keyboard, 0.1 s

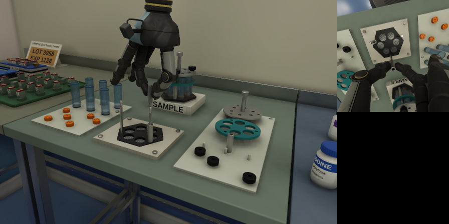R -35 181 602, -7 100 2, -75 -7 65, 6, tips 0 -17 176, 30 102 174, 0 13 178, -30 102 174. Camera 295, 2 37 93, 100 -4 0

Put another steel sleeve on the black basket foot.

> f14 x6
